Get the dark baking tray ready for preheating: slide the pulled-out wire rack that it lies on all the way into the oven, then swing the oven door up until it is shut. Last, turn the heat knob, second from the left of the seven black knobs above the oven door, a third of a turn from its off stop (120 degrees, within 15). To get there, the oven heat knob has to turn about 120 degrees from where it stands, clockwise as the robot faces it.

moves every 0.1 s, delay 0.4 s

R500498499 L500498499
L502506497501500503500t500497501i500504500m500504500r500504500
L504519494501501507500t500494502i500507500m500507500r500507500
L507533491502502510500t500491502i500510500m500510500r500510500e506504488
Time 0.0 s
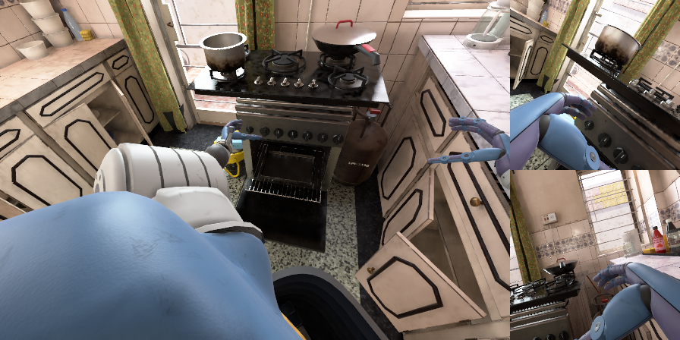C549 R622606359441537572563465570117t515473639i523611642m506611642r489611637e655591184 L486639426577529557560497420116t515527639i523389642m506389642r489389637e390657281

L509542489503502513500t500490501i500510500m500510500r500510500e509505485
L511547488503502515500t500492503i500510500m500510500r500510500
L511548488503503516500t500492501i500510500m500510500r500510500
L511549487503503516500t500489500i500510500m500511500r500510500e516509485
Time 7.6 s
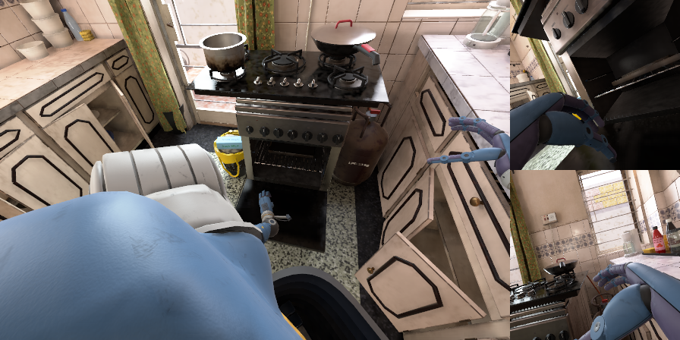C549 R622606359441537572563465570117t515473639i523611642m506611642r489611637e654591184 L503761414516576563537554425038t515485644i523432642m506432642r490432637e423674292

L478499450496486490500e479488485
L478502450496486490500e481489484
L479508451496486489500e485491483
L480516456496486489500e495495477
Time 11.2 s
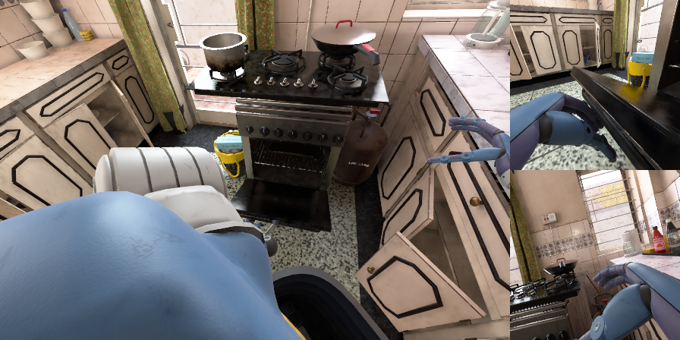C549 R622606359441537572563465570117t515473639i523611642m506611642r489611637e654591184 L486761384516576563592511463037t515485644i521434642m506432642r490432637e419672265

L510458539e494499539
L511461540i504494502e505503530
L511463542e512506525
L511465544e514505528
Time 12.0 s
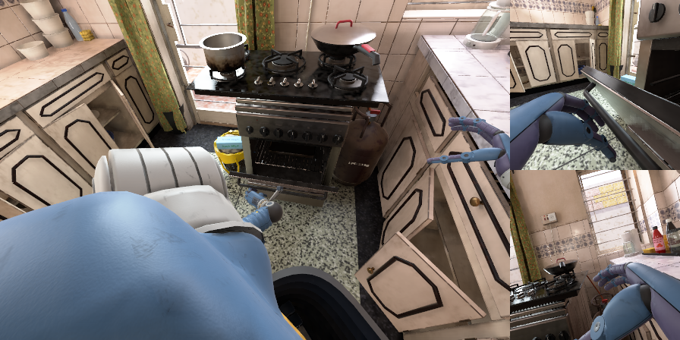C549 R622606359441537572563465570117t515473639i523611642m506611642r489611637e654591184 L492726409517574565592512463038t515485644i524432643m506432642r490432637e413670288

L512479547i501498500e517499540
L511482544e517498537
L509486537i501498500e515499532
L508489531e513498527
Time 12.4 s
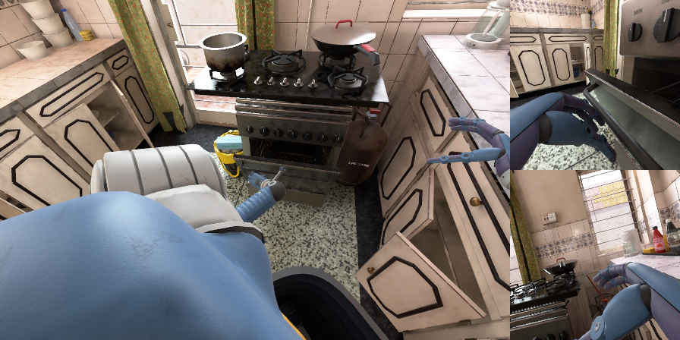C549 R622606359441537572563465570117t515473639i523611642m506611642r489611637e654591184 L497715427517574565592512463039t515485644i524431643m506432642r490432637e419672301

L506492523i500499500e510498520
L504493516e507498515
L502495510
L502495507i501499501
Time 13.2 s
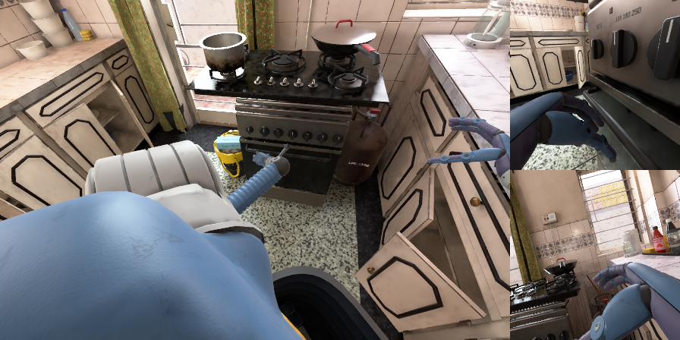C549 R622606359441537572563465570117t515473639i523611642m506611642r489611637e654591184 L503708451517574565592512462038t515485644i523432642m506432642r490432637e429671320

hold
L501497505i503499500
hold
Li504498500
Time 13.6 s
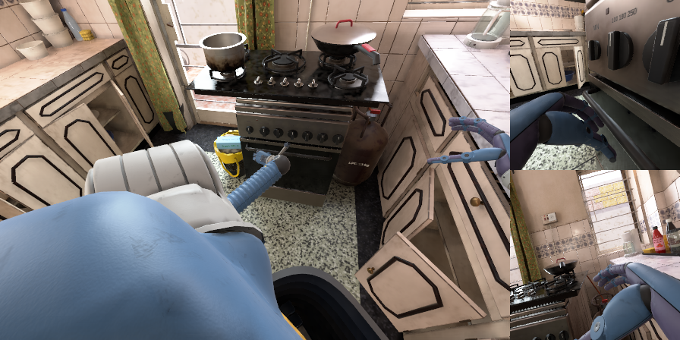C549 R622606359441537572563465570117t515473639i523611642m506611642r489611637e654591184 L504707452517574565592512463038t515485644i522432643m506432642r490432637e430671322

L501496502500502500500i504497501
L497493491504501498500
L493490480509501497500i504496501e484500479
L490485472512500495500e478499472
L489481473514500494500i499500500
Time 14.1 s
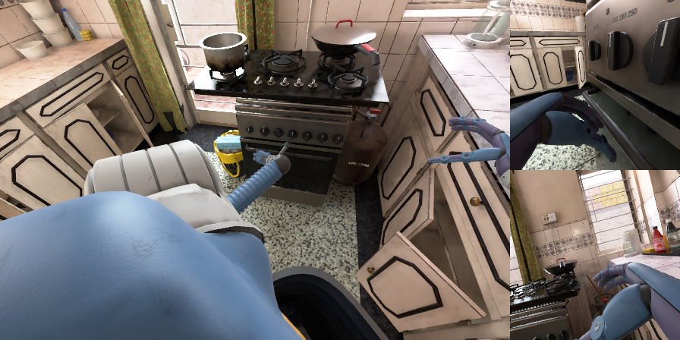C549 R622606359441537572563465570117t515473639i523611642m506611642r489611637e654591184 L504707453516574565592512463037t515485644i522434642m506432642r490432637e431672322

L490476481516500492500i497502499
L492472491517500491500
L493469497517500491500i499501500e491499487
L493468499517500491500e492498491
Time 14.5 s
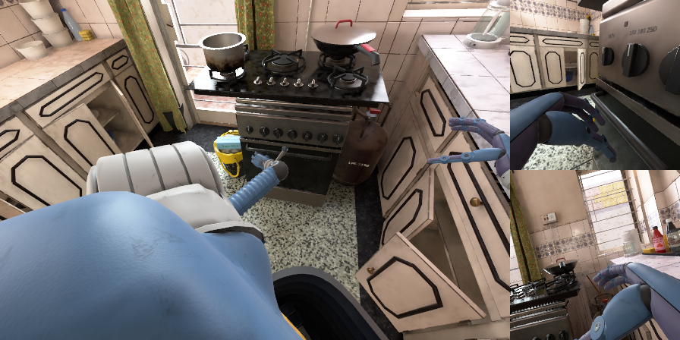C549 R622606359441537572563465570117t515473639i523611642m506611642r489611637e654591184 L501704446520566573593511465039t515485644i526430643m506432642r490432637e425672314

L495468502517500491500e495499494
L496470505517500491500e509505488
L499474511515500492500e522511487
L502478517514499493500e532514491
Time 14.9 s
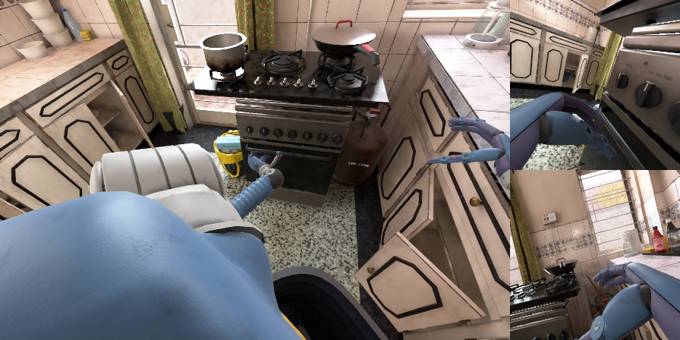C549 R622606359441537572563465570117t515473639i523611642m506611642r489611637e654591184 L498692442526544586594507467038t515485644i523432642m506432642r490432637e419671304

L505482521512499494500e535513498
L505487521509500495500e528508506
L503492514506500497500
hold
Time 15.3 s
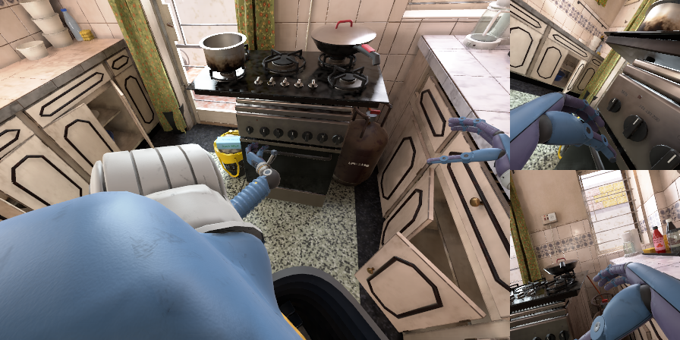C549 R622606359441537572563465570117t515473639i523611642m506611642r489611637e655591184 L497678447531518593595502468038t515485644i523432642m506432642r490432637e425674299

hold
hold
hold
hold
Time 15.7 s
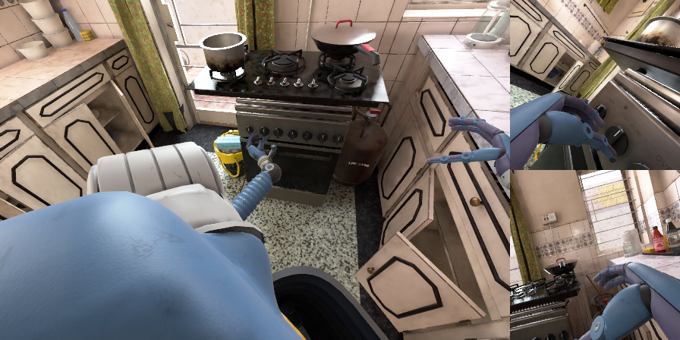C549 R622606359441537572563465570117t515473639i523611642m506611642r489611637e654591184 L499673454531505595595500469038t515485644i523432642m506432642r490432637e432676301

L502498509t500496500i500504500m500503500r500503500
L505498517t500495500i500506500m500505500r500505500
L505497516t500495500i500506500m500505500r500505500
L503498510t500495500i500506500m500505500r500505500
L501497506t500495500i500506500m500505500r500505500
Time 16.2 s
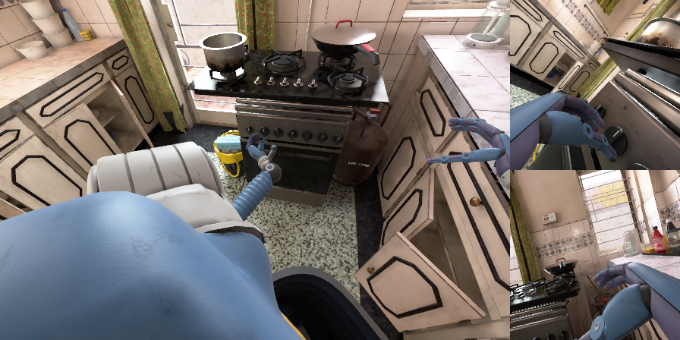C549 R622606359441537572563465570117t515473639i523611642m506611642r489611637e654591184 L499673454531505595595500469038t515485644i523432642m506432642r490432637e432676301

L501497503t500495500i500506500m500505500r500505500
Lt500495500i500505500m500505500r500505500
Lt500495500i499500500m500505500r500505500
L502497502500501502500t500493500i499503499m500502499r500501499
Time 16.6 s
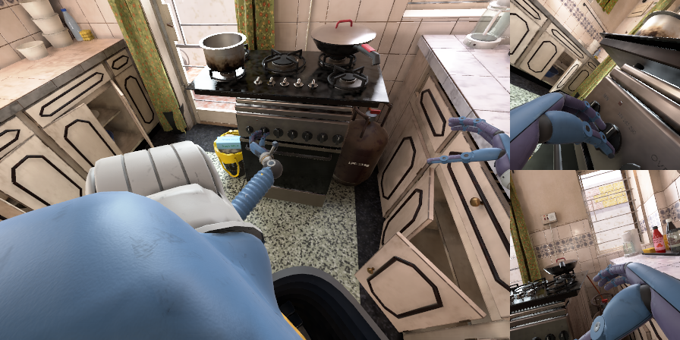C549 R622606359441537572563465570117t515473639i523611642m506611642r489611637e654591184 L501674460531505595595500469025t515478644i523440642m506438642r490438637e435677305

L502497502501501506500t501478499i498511496m500505497r500503499
L502498502505501516500t502463495i497519492m500508495r500505498e487494512
L502498502509502527500t503459493i497520491m500510495r500505498
L501498502512503539500t503460493i497522490m499511495r500505498
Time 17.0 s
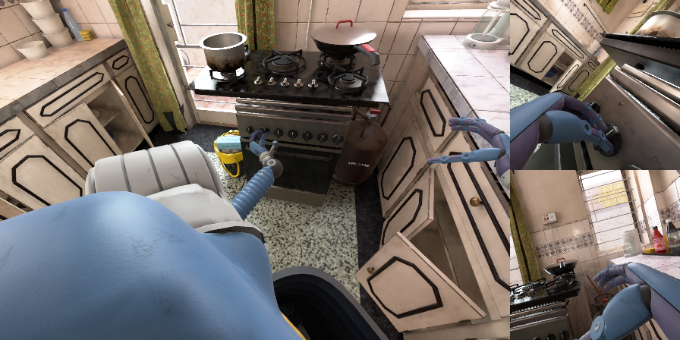C549 R622606359441537572563465570117t515473639i523611642m506611642r489611637e654591184 L501673461531505595595500469016t515474644i523444642m506443643r490444638e435676306

L501497502515503548500
L501497502517504553500
L502497502517504553500
L502497502517504553500
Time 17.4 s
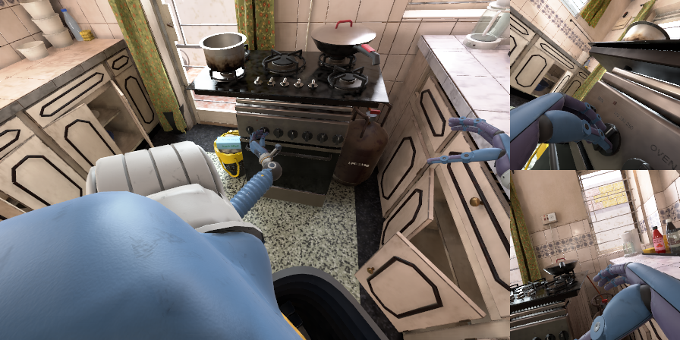C549 R622606359441537572563465570117t515473639i523611642m506611642r489611637e654591184 L501673461530505595592523469012t515471645i523445642m506444641r489444637e430674310

L502497502517504553500
L502497502517505554500
L502497502517505553500
L502497502515504546500t504459493m500510496r501503499
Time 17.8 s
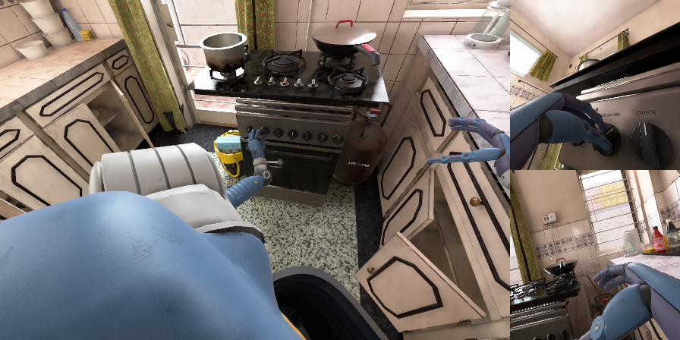C549 R622606359441537572563465570117t515473639i523611642m506611642r489611637e655591184 L501673460530506595550584479012t514471645i525445642m505444641r489444637e413664321

L502497501512504536500
L502497501506503521500
L503497501502502508500
hold
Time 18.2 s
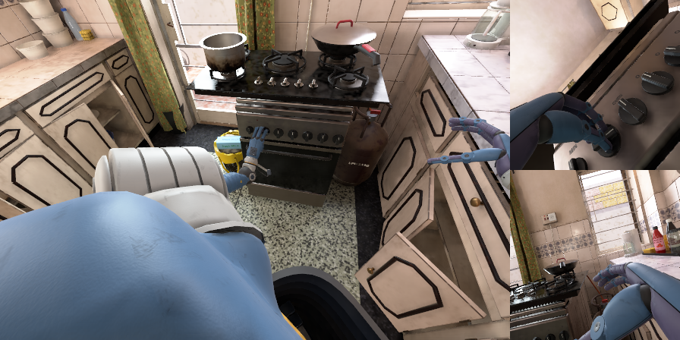C549 R622606359441537572563465570117t515473639i523611642m506611642r489611637e655591184 L501673460530506595476597502012t514472645i525446642m505445641r489445636e394646335

hold
Lt504469496i496515493m500507497r500502500
L502497499t501489500i498505498m500502499r500501500
L500497494t500501500i501500500m500499500r500499500
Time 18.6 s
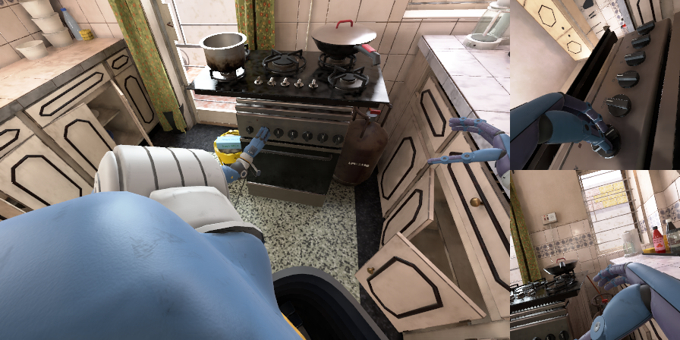C549 R622606359441537572563465570117t515473639i523611642m506611642r489611637e655591184 L501673460530505595446583513012t514472645i525446642m505445641r490444636e387636341

L499497488i501499500
L496497479499500500500m500499500r500499500e492501485
L493497472497500500500t501500500i500498500m500499500r500498500e487501478
L492496469492499500500t500504500i499494500m500496500r500495500
L492496468487498500500t500509499i499491500m500492500r500492501
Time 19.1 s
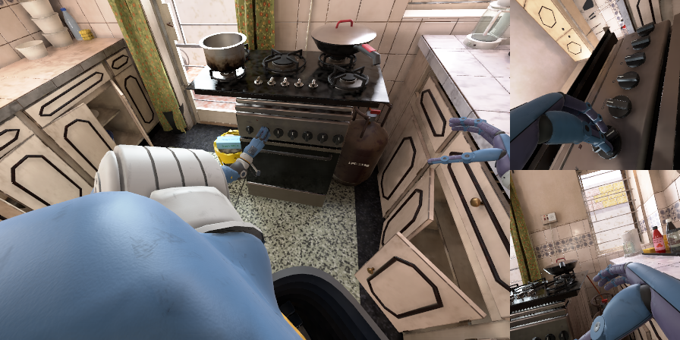C549 R622606359441537572563465570117t515473639i523611642m506611642r489611637e655591183 L501673459531506595446583513015t514475645i525446642m506444642r490444636e386636341

L493495470485497501500t500512499i499489500m500490500r500490501
L493495472484497501500t501512499i499489500m500489500r500489501
L493495474484497500500t501512499i499489500m500489500r500489500
L493495474484497500500t500512499i499489501m500489501r500489500
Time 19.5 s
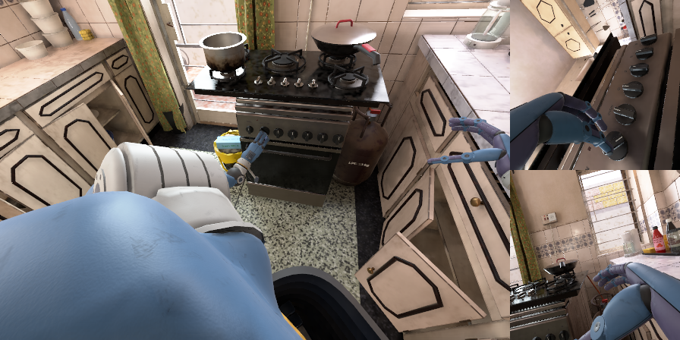C549 R622606359441537572563465570117t515473639i523611642m506611642r489611637e655591183 L498673448530514594445583505020t514476645i524441642m506441641r490440636e381636332

L493495474484497500500i500492500m500492500r500492500
L494494475485497500500
L495495478487498500500t500501500m500498500
L496496483489499500500
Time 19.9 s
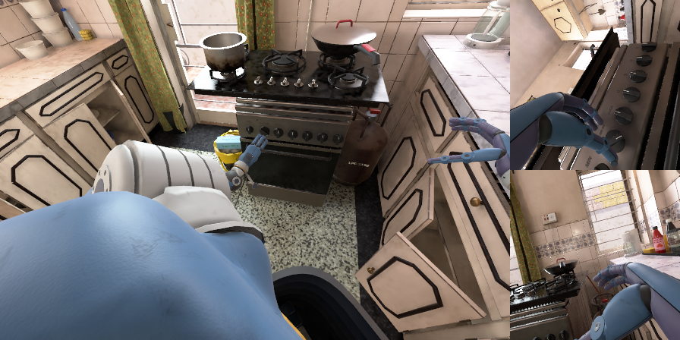C549 R622606359441537572563465570117t515473639i523611642m506611642r489611637e655591184 L495673436525536590444581483050t515491644i523426642m506426642r490425637e375637315

L498497491494499500500
hold
L500498499
hold
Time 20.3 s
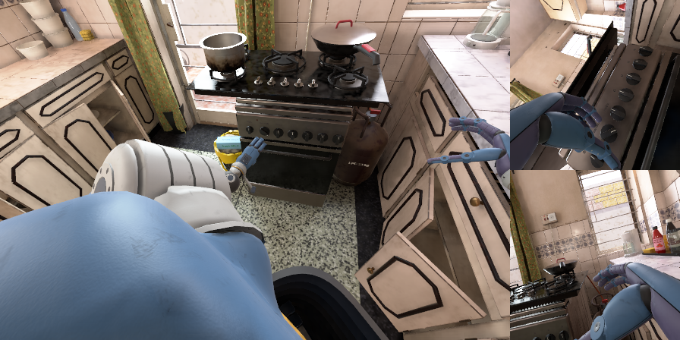C549 R622606359441537572563465570117t515473639i523611642m506611642r489611637e655591184 L492673426522556580445575463063t515497643i523420642m506420642r490419637e371638302

hold
hold
hold
hold
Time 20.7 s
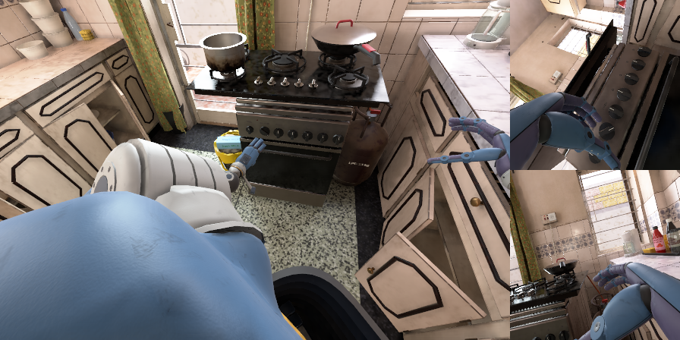C549 R622606359441537572563465570117t515473639i523611642m506611642r489611637e655591184 L492673425521557579445574461063t515497643i523420642m506420642r490419637e370636302

hold
hold
hold
hold
